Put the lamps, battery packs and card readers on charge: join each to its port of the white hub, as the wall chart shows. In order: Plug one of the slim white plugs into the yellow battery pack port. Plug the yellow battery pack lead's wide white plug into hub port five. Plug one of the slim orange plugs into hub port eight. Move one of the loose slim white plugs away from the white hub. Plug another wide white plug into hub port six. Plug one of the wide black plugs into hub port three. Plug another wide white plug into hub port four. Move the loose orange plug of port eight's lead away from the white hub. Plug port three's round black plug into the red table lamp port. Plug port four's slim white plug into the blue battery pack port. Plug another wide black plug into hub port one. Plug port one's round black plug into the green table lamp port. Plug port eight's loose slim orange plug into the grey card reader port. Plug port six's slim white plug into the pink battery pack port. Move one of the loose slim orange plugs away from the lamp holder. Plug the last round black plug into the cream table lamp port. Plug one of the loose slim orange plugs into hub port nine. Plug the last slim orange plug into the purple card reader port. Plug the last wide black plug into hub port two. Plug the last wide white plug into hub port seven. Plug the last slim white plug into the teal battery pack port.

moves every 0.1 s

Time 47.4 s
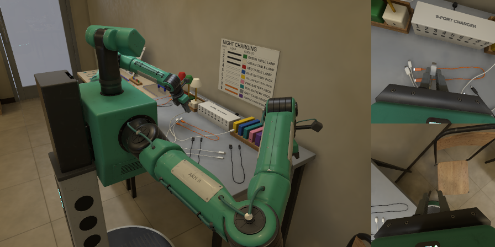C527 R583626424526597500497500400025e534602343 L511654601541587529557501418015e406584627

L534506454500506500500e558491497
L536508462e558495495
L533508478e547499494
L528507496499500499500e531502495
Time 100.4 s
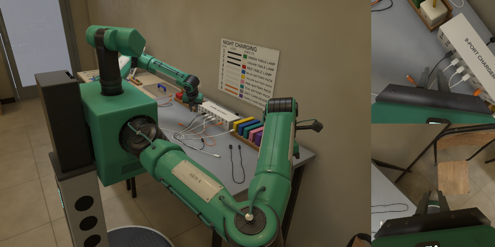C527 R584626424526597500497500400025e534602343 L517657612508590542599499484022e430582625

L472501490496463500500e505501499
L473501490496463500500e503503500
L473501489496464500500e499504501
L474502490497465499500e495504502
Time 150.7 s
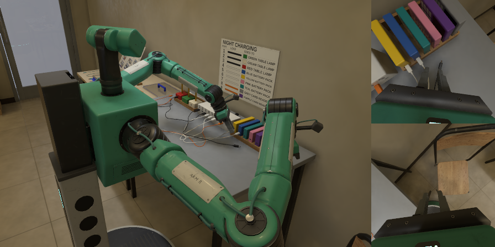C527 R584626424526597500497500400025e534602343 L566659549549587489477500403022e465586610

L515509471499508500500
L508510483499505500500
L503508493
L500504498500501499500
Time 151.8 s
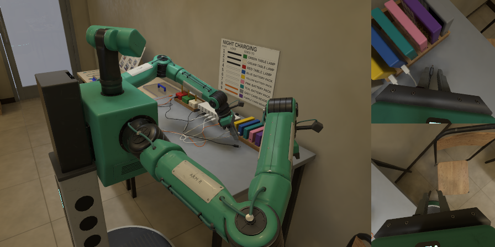C527 R584626424526597500497500400025e534602343 L570663543548587485470500405022e471590606

L498513501500502500500
L498522501500502500500
L498525501e505514498
L498523500500501500500e504511498
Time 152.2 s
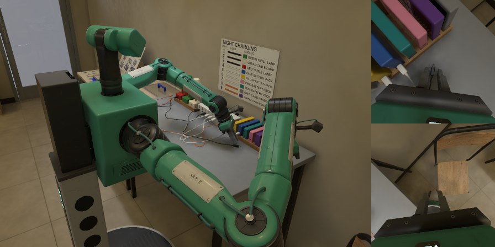C527 R584626424526597500497500400025e534602343 L569672543547587484468500405022e472595606

L499515500
L499508500
L499503500
hold
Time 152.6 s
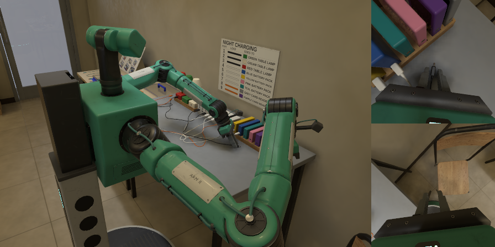C527 R583626424526597500497500400025e534602343 L569676543547586484467500406022e473596605

hold
L497500501500499500496
L497499501500498500478
hold
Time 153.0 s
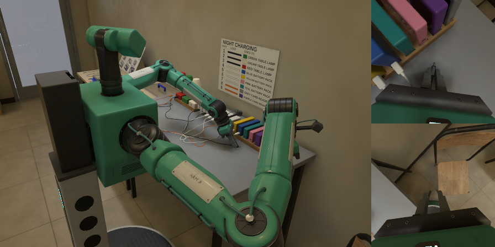C527 R584626424525597500497500400025e534602343 L569676543548587485469500405010e473596605

L498499500
hold
hold
L498495500
L497489501
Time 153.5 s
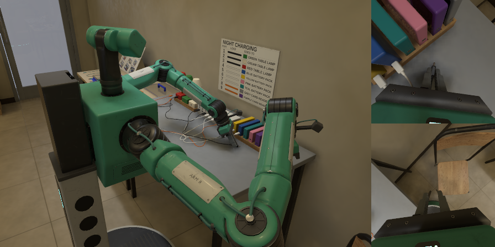C527 R584626424525597500497500400025e534602343 L569675543548587485469500405010e473596606

L496477501
L494467502500499500500
L491456506500496500500e489473504
L487451510500492500500e485469505
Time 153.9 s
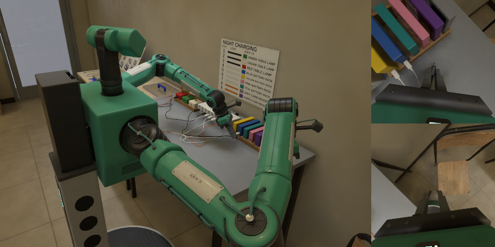C527 R584626424526597500497500400025e534602343 L566660545548586486473500404010e469589607

L482448517500488500500e479468507
L477450523500483500500e475470508
L474451528500480500500e471469508
L472453531500478500500e470471507
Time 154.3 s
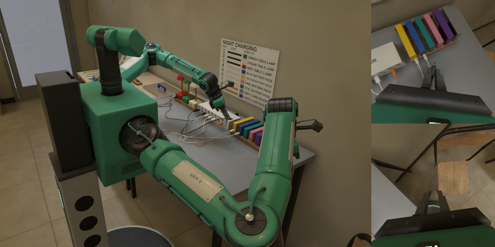C527 R584626424526597500498500400025e534602343 L557640555550586499497500400010e458575611

L471455533500478500500e468473506
L470457534500478501500
L467460536500480501500
L466465538500483500500
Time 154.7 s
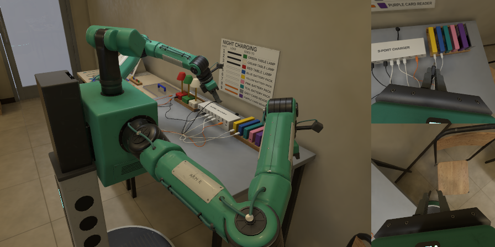C527 R584626424525597500497500400025e534602343 L545622570548587513526500404010e444565615

L463471542501487500500e457492510
L461476544501490500500e454496510
L460479544500492501500e452502510
L460480545500492501500e451505509
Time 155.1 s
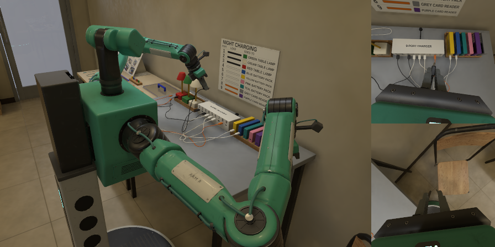C527 R584626424525597500498500400025e534602342 L530613588546587520540500408010e424564620

L460481546500493500500e452509507
L459481546500493500500e453512506
L460483545500493501500e457513504
L461485544500493501500e460513502
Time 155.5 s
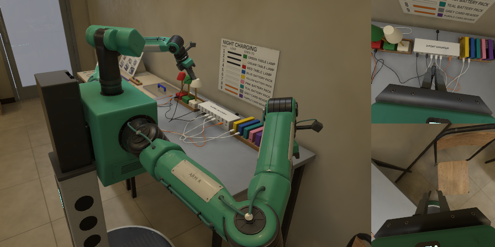C527 R583626424526597500498500400025e534602342 L514605607544587524548500413010e404568623

L463492544500494500500e462517501
L465501544501495500500e464521501
L467514545e467524500
L470523543500498500500
